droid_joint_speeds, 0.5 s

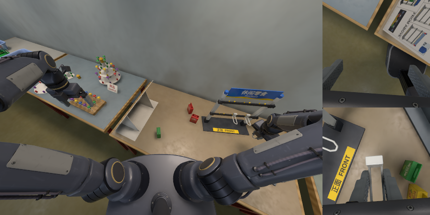R joints 51 18 -5 108 -35 24 41, 288 -586 194, 9 -28 -95, -93 -36 2, 23. L joints 18 3 -2 93 -19 78 -17, 371 411 401, 0 0 -100, 0 -100 0, 110. Torso joints 566. Base. Head 0 54. Camera 44 0 830, 58 0 -81, 0 -100 0

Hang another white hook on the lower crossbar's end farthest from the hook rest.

[0.10, 0.04, 0.52, 0.19, 0.02, -0.33, -0.95, 0.84, 0.00, 0.00, 0.00, 0.00, 0.00, 0.00, 0.00, 0.00, 0.000, 0.000, 0.000, 0.000, 0.00, 0.00]
